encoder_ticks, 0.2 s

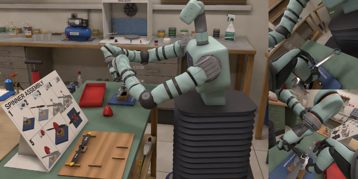R joints 72 36 -35 78 137 -111 13, 515 -68 121, -40 6 -91, 15 99 0, 12, tips 14 22 91, 14 57 92, 5 37 63. L joints 68 19 -36 90 126 -120 1, 434 -41 81, -8 8 -99, 42 91 4, 3, tips 16 -27 91, 17 -48 92, 5 -38 53. Torso joints 200. Base. Camera 416 1499 683, 1 -93 -36, -100 -1 -1
2870,2458,1647,2930,3610,789,2193,12,14,22,91,14,57,92,5,37,63,2825,2262,1633,3077,3482,681,2058,3,16,-27,91,17,-48,92,5,-38,53,200,0,0,2048

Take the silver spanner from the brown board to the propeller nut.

2870,2458,1647,2930,3610,789,2193,12,14,22,90,14,57,92,5,36,62,2824,2259,1632,3071,3482,679,2050,0,17,-37,86,17,-39,87,5,-38,52,200,0,0,2048
